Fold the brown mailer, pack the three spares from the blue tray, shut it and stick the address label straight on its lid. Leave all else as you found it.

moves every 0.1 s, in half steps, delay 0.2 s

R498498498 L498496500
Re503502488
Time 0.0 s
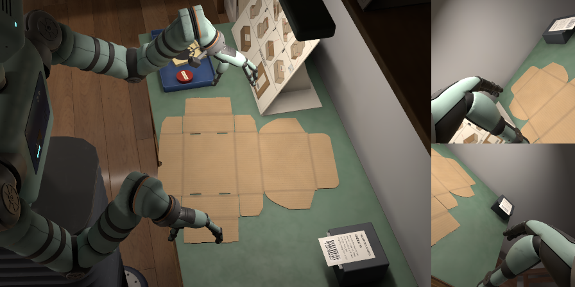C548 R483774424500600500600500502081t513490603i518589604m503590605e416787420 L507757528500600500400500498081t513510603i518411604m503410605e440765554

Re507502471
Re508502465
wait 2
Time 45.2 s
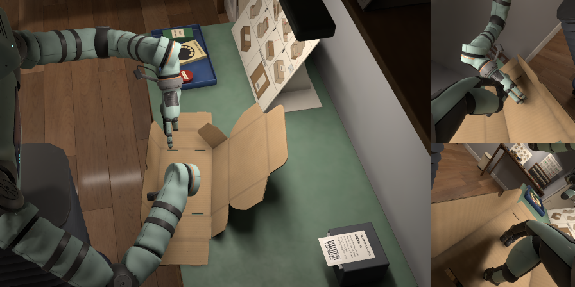C548 R469818487500600501487499599054t512506604i518573605m503572605e441782400 L466787515500600500480500598000t528435580i524408602m505466554e415769585

L508500539498494500500
L518504580498486500500
L521504595498484500500
L521504593498484500500
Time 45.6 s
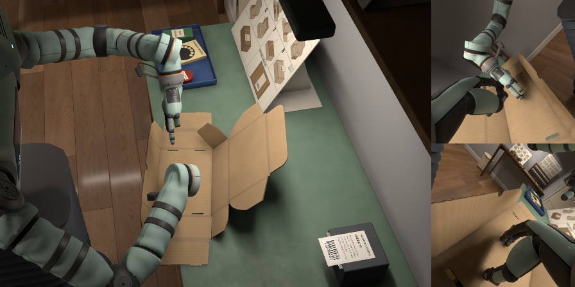C548 R469818487500600501487499599054t512506604i518573605m503572605e441782400 L468787521500600499477501597000t528435580i524408602m505466554e413769586

L523506591500484498500
L525510587500486498500
L534520578498486500500
L544532567498484500500
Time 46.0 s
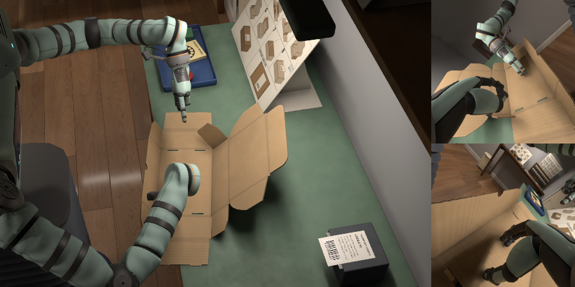C548 R469818487500600501487499599053t512506604i518573605m503572605e441782400 L473789542501600498465502594000t528435580i524408602m505466554e405768594

Rm500501500 L548538559500484498500
R498498498502500500500 L551544553500484498500
R498498496512500501500m500501501 L544554541500484498500
R498498496520500502500 L536566526500486498500
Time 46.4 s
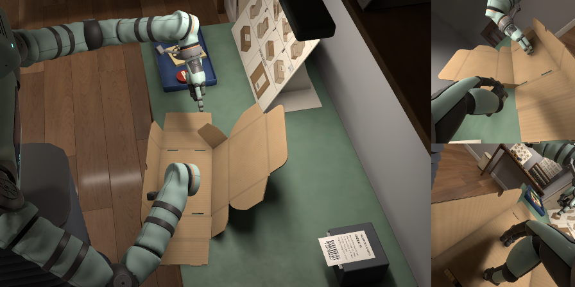C548 R469818487500600501487499599054t512506604i518573605m503572605e441782400 L483797557501600496455504589000t528435580i524408602m505466554e405770594

R500500496514500501500 L523574508500488498500
R500502496m500500499 L515576495500490498500
Rt501501501 L507562495502494498500
R498504500502500500500 L500540496
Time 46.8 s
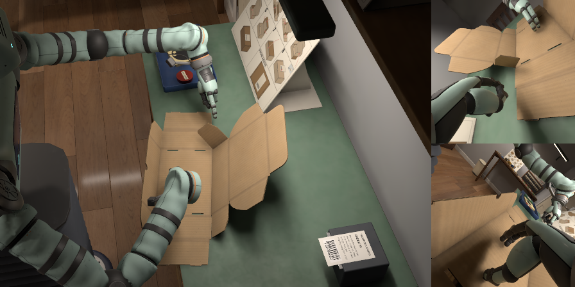C548 R469817487499600510487490599054t512506604i518573605m503573606e439785398 L490813562502600495446505584000t528435580i524408602m505466554e407775589

L482520496500494498500
R498504498 L466504497500490500500e464522514
L458498502500490500500
L455498504500490500500
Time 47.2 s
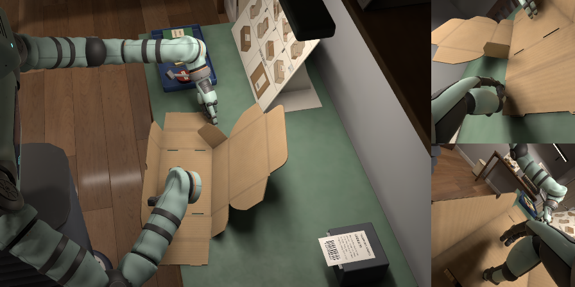C548 R469817487499599510487490599054t513506605i518573605m503573605e439785398 L489821561503600495442506581000t528435580i524407601m505466554e405780587

L455498506500490500500
L457498506500490500500i501502501
L462498502500490502500
Rt498500499 L464498500500490502500i501503501
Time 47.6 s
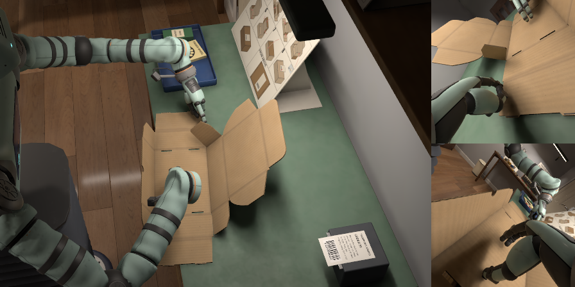C548 R469817487499599510487490599054t514506605i518573605m503573605e439785398 L480821562504600496436506576000t528435580i524406601m505466554e394784592

L466498501500490500500
R500506500500500500500t497500499 L468494501500492500500i501503501
R498512502490496499500 L482474502496504498500
R496518502480494496500t496500500 L494456503492516495500i501502501
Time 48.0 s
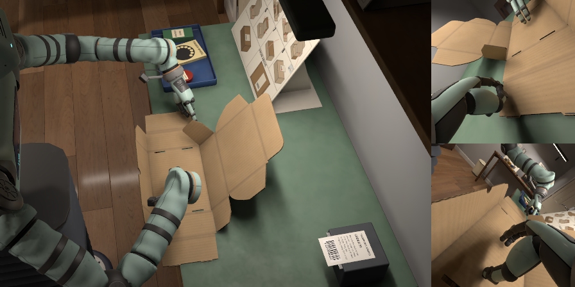C548 R469817487498600510488490599053t515507604i518573605m503573605e439785398 L472821563504600496430506571000t528435580i524407602m505466554e385784597

R498516502486496497500t496500501 L480450500488520495500i500500501
L456452494488520495500i500499500
R500514496 L437454488489520493500
Rm500501501 L427458483489520493500e446496517
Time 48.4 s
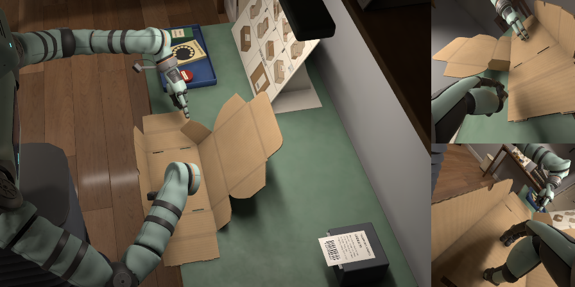C548 R468818488500600500485500599053t513506604i518572605m504572604e442782401 L467812563507599489438513577000t528435580i525409603m505466554e382782600

L426462480488520495500
L426468476488522495500
Rm500501501 L427484467488522495500
L426500458488520495500
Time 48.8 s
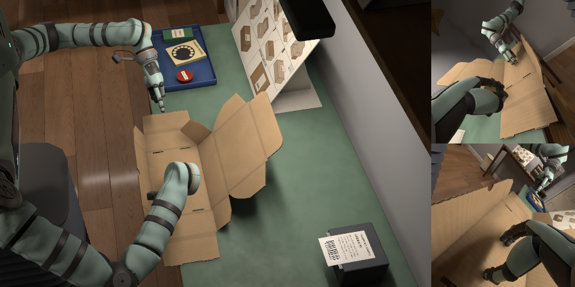C548 R468818488500600500485500599053t513506605i518572605m503572605e442782401 L451803560511597480451523584000t528435580i525408602m505466554e370780604

Ri499501500 L426508452488520495500
L430510453488520495500
L457506470492514497500
hold
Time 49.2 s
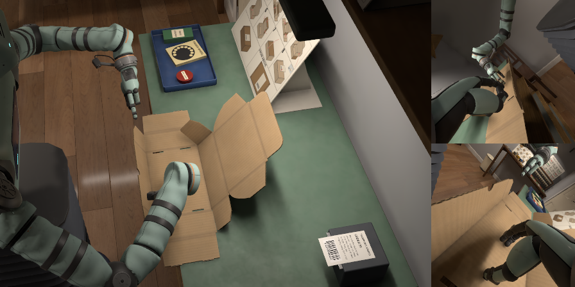C548 R468818488500600500485500599053t512506605i518572605m503572605e442782401 L435804550512595470466532588000t528435580i525408602m505466554e358782604

hold
hold
Rm500502502 L498530500e493522485
Ri500501501 L500556502e492536475
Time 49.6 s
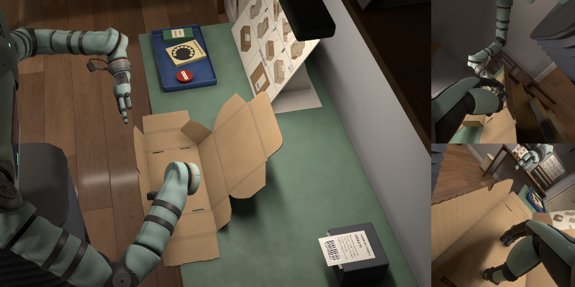C548 R468818488500600500485500599053t513506605i517572605m503572605e442782401 L432804548511594468470534589000t528435580i525408602m505466554e354783603

R500514496498500500500t498500500 L518544502500502500500
L538518498
Ri501500500 L551494493
L556480488i499499499
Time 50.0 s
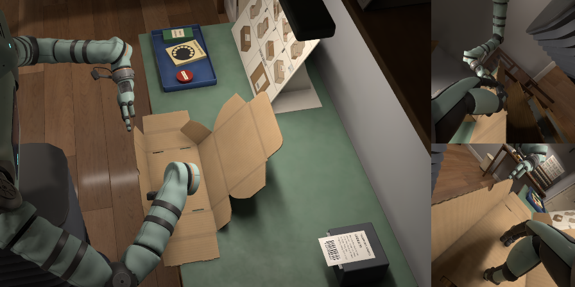C548 R468818488500600500485500599053t511506605i517573606m503572605e442782401 L434813549511594467471535589000t528435580i525408602m505466554e354789600

L553478473
Ri501500499m500503501 L546480460
Rt500500499 L535486451
Rt501500500 L524492446
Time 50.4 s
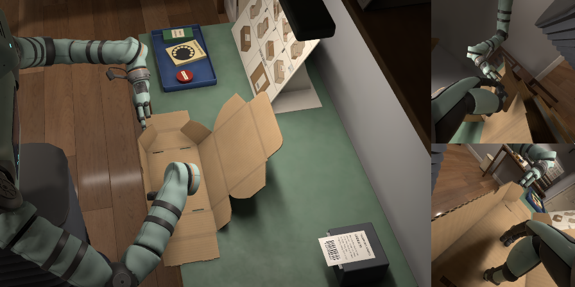C548 R468818488500600501485499599054t512506605i518573606m504572605e442782401 L446810544510594467471534589000t528435580i524410602m505466554e367789599

L511498449
Ri499500500 L500500464498498498500i500497499
L489498513492494495500e470514495
L480494560485490492500e437510504
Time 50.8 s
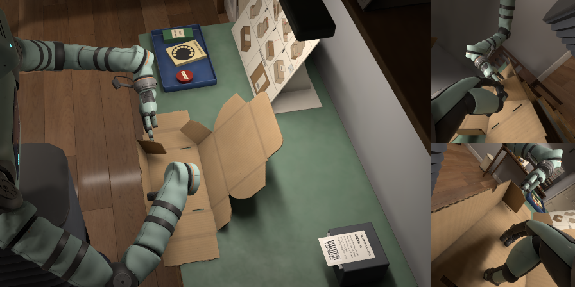C548 R469818488500600500485500599054t512506604i518573605m504572605e442782401 L450809534511594467471534589000t528435580i524409602m505466554e375791595

Rm499503501 L462498577481486492500i500498500e415506506
L448508577481486492500i500499500e403508500
Rt501500500m499503502 L448530575483488490500i500501500e411516485
Rm499503502 L456554574483488490500
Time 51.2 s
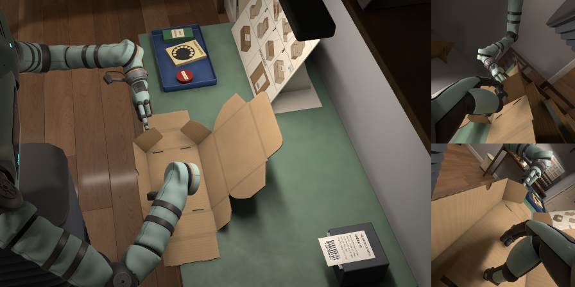C548 R469818488500600500485500599054t512506604i517573605m504572605e442782401 L444809546519589458466546582000t528435580i524406601m505466554e363793596

Rt502500500 L462566575483488492500
L470568575483486492500
L484566575483486492500
L497564568483488492500
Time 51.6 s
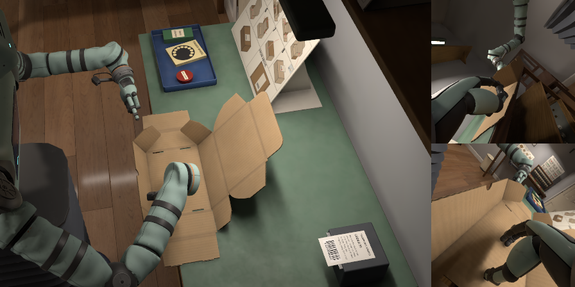C548 R468818488501600500485500599054t512506604i517573605m503572605e442782401 L435821562529580448462560571000t528435580i524408601m505466554e346797591

Rt503500500 L513556529487490493500
Rt503500501 L525542490492492495500
Rm499504502 L521512468496496498500
R500514496 L514482461
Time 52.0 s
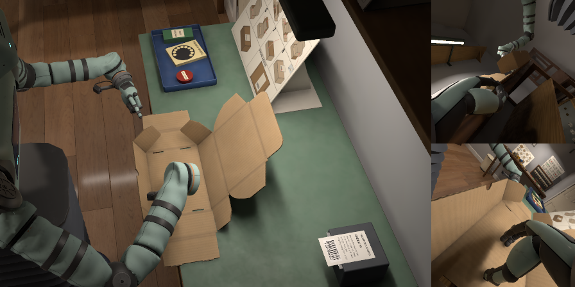C548 R468818488501600501484500599054t512506604i517573605m504572605e442782401 L436834572539571442460570559000t528435580i524407601m505466554e348802586

L507460473
Rt503500500 L505446486i500501501
Rm499504502 L507436487502506502500
L512432481506512503500
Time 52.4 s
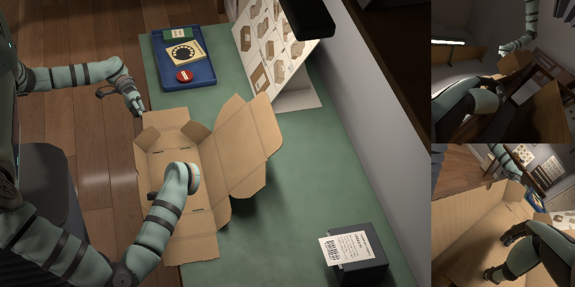C548 R468818488501600500484500599053t512506605i517573605m504572605e442782401 L439829566540571441460571558000t528435580i524408602m505466554e348804583

L517430476508514503500i500499500
Rt504500500m499505502 L519430472508516505500
L524434462508518505500
L531442455508520505500
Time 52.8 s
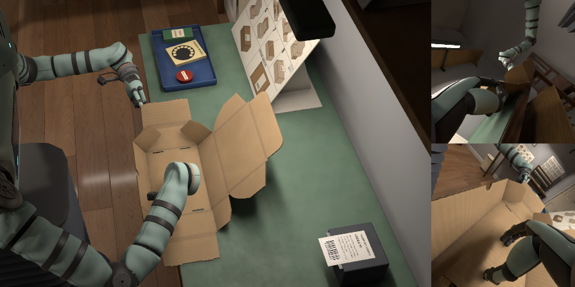C548 R469818488501600501484500599054t512506605i517573605m504572605e442782401 L441815562533574442464567565000t528435580i524409603m505466554e350799589

L535450449510520505500
L536456445510518505500i501498499
L530470439512516505500
L525482434516514504500i500497498
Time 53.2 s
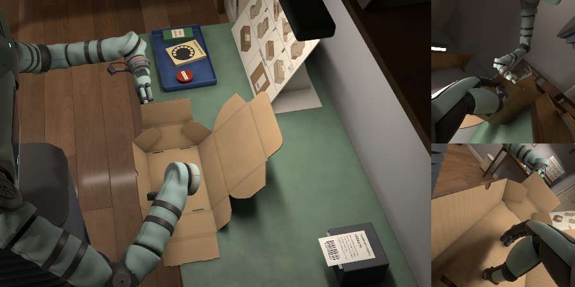C548 R469818488501600501484499599054t514506605i517573605m504572605e442782401 L448803552521580443472561575000t528435580i524410603m505466554e362793595

Rt502500500 L521494432520512504500i500497498
Rm498506501 L519508432521512506500
Rt501500500 L517518435523508506500
L514522443522504504500i500499500
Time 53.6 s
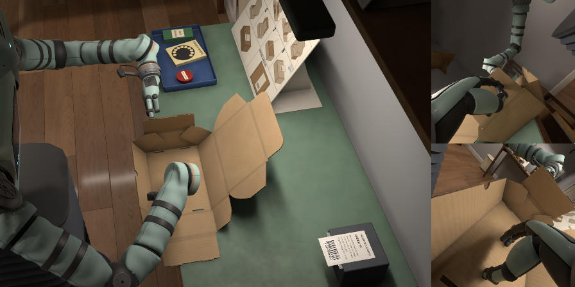C548 R469818488501600501484499599054t514506604i517573605m504572605e442782401 L453801538512587452479549584000t528435580i525407601m505466554e375790596

L508514465514502501500i499502501
Rt501500500 Li499502501
L500502498i499501501
Rt500500501m499506502 L500496504502500500500
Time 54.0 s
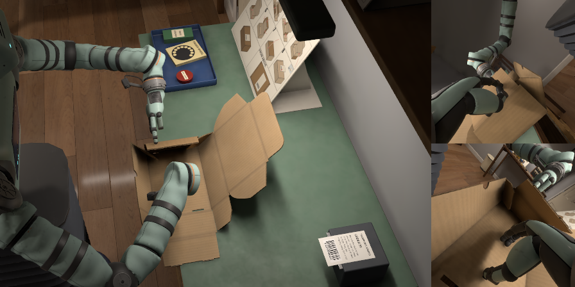C548 R468818488500600500484500599054t514506604i517573605m503573605e442782401 L455804528508593463480538590000t528435580i524405601m505466554e384789594

L496470524508500503500i500502501
L493442548514500503500i500503501
L496426560516500504500i500503501
Rt500499500 L498424560518500504500
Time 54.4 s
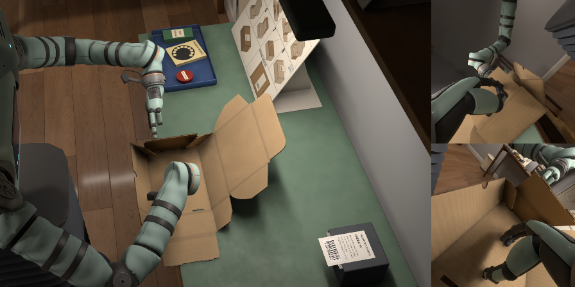C548 R468818488500600500484500599053t514507605i517573605m503573605e442782401 L454800532507594467480534592000t528435580i524407602m505466554e385786596

L506428541518500504500
Rt499499499 L517438512516500506500
Rm499506502 L529456469516500506500i500499500e560466486
L537474431516500504500e578480466
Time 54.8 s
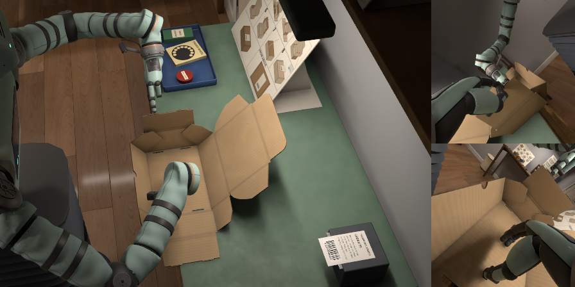C548 R468818488500600500485500599053t513507605i517573605m503572605e442782401 L455785543505598479479522595000t528435580i524409602m505466554e387770604

L537496413516500504500e579490456
L533516411516500502500e574500447
L529528410516500502500e568506441
L527532416514500503500e562506440
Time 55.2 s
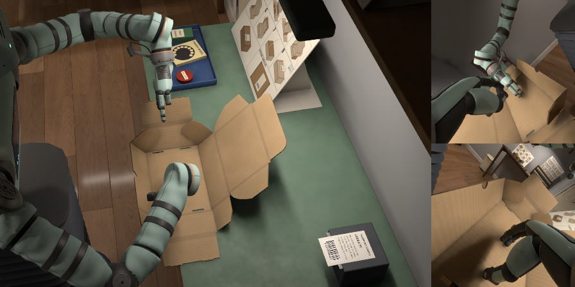C548 R468818488500600501485499599054t513506604i517573605m503573605e442782401 L462782529501600491479509597000t528435580i524408602m505466554e403764598

Rt498499500 L515520447508500501500e536506459
L504506482
hold
hold
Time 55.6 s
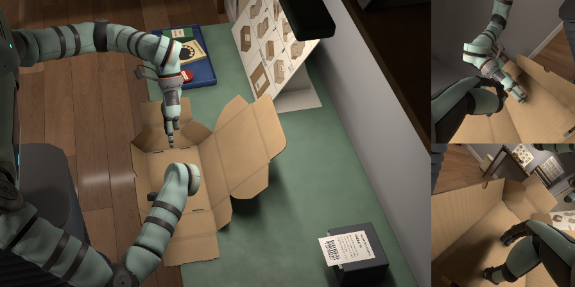C548 R469818487500600501485499599054t513507604i517573605m504573605e442782401 L467787515500600500479500598000t528435580i524408602m505466554e415765587

L502500500500500500500
hold
Lt500501502i500499499
Lt500517517i499494497m500499512
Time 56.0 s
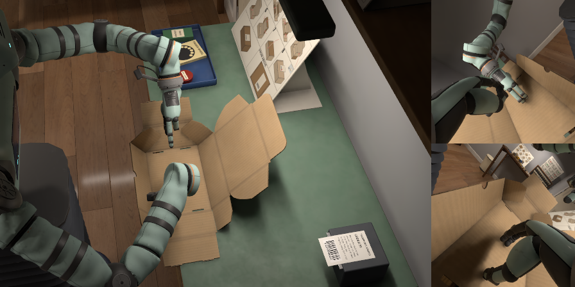C548 R468818488500600501485499599054t513506604i517573605m503573605e441782400 L467787515500600500479500598000t528435580i524408602m505466554e415765587

Lt497550527i496488492m499483534
Lt490577516i495486490m499449542
Rt498499501 L500498500t486576495i495488491m499428524
Lt492550486
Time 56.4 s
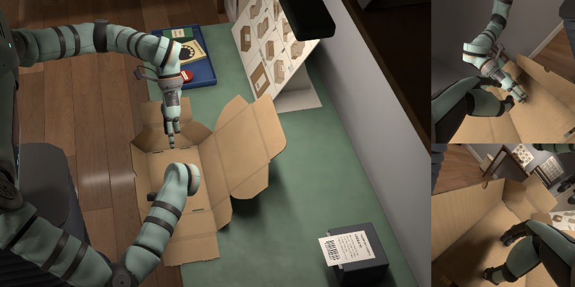C548 R468818488500600501485499599054t513506604i517573605m503573605e441782400 L467787515500600500479500598021t527464603i522400597m504460579e415765586

Rm499505501 Lt494526485m500473494
Lt497511492m500488494
hold
Lt499502498
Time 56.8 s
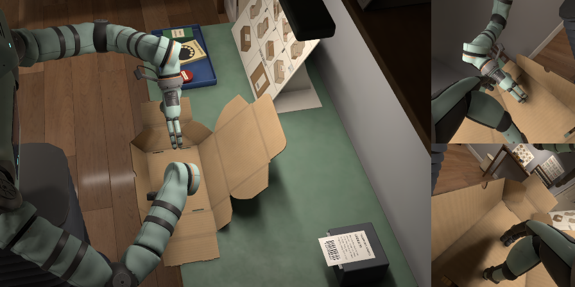C548 R468818488500600500485500599053t513507605i517573605m503573605e442782401 L466787515500600500479500598081t515528592i518390590m504395594e415765586

Rt498498499
L500500498t499497502i500503503m500503503
L498506498t499496502i500503502m500501501
Rm500505502 L498514498t500500499i500502501
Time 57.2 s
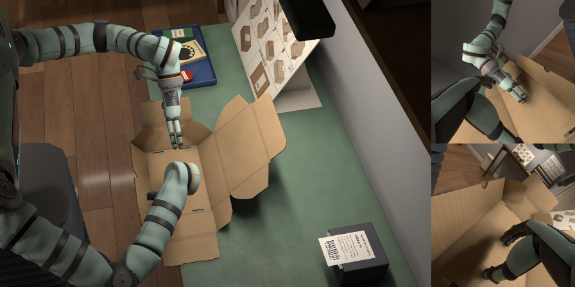C548 R468818488500600500485500599054t513507605i517573605m503573605e442782401 L467787515500600500479500598081t513531590i518390590m503390591e415765586

Rt497498500 L498516496t500497503i500505504m500505504
L498514496t500493506m500509507
L498514496t500491507i500505504m500505504
L498516496t500491506i500506504m500505504
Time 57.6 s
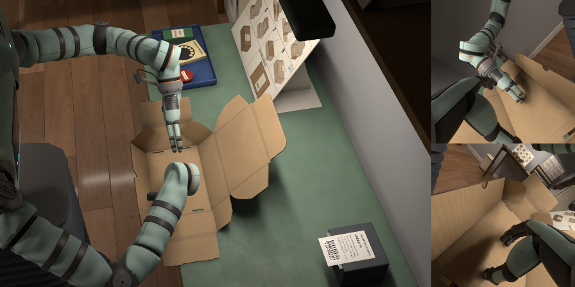C548 R468818488500600500485500599054t513506604i517573605m503573605e442782401 L466790514500600500479500598081t513528592i518395594m504394594e414767586

L498514496i500506504m500505503
L498514496t500495503i500509505m500508505
L498514496t500495503i500505503m500505503
L498514496t500495503i500508504m500507504
